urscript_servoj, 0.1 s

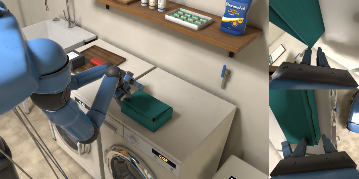R joints -30 19 95 -8 -97 -67, 547 21 949, 31 3 -95, -95 -9 -31, 54. L joints 1 26 63 53 -54 -33, 716 76 927, 57 -64 -51, 42 76 -49, 21. Torso joints 732. Base. Camera -145 -848 1887, 52 59 -61, 76 -66 1
servoj([-0.5238, 0.3363, 1.6528, -0.1323, -1.6983, -1.1776]) # right
rq_move(110) # right
servoj([0.0090, 0.4515, 1.0922, 0.9247, -0.9504, -0.5772]) # left
rq_move(197) # left
set_torso([0.732])
set_base([0.000, 0.000, 0.0000])

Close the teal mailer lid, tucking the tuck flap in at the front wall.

servoj([-0.5243, 0.3226, 1.6153, -0.1296, -1.6507, -1.1708]) # right
set_base([0.000, 0.000, -0.0001])
